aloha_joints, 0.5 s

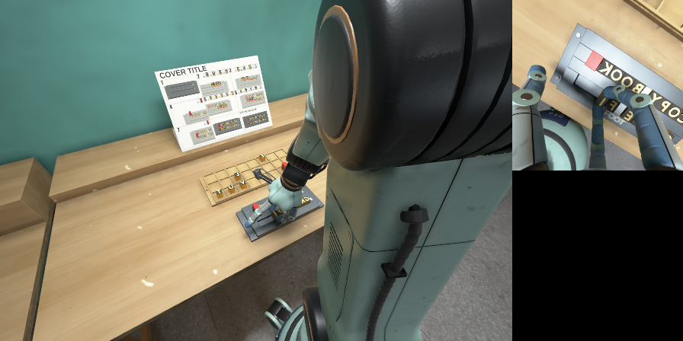R joints 49 -5 141 35 39 35, 217 -176 42, 21 12 -97, -35 -92 -19, 67, tips 0 -87 145, 18 9 147, -15 9 146. Torso joints 204. Base. Camera 28 146 577, 45 -57 -69, -78 -62 0
[0.856, -0.086, 2.466, 0.612, 0.684, 0.617, 0.47, 0.000, -0.087, 0.145, 0.018, 0.009, 0.147, -0.015, 0.009, 0.146, 0.204, 0.000, 0.000, 0.000]

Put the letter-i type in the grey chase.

[0.831, -0.033, 2.411, 0.522, 0.721, 0.724, 0.36, 0.000, -0.088, 0.145, 0.011, 0.008, 0.145, -0.015, 0.009, 0.147, 0.204, 0.000, 0.000, 0.000]
